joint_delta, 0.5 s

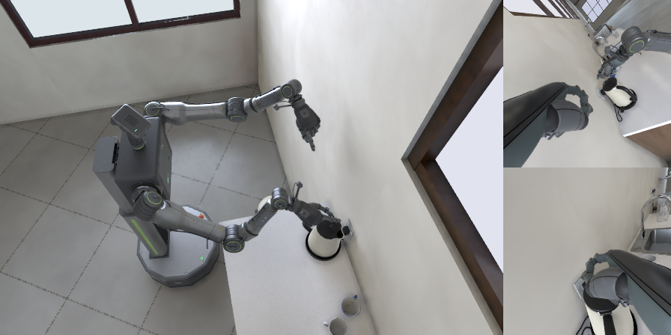R joints 52 22 91 -2 -86 86, 886 -323 285, 71 33 -63, 45 -89 5, 0, tips 39 93 112, 34 131 145, 6 48 76, -12 45 70, -26 44 65. L joints 92 12 45 51 -90 -41, 843 -10 439, 23 -12 -97, -33 93 -19, 0, tips 39 -93 113, 34 -130 144, 6 -48 76, -12 -45 70, -26 -45 65. Torso joints 772. Camera 516 -1014 1760, 3 55 -84, 100 -9 -3

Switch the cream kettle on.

R618335242279414528500t500500501i500500500m500500500r500499501l500500500 L500500501500500501500t500500500i500500500m500500500r500500500l500500500
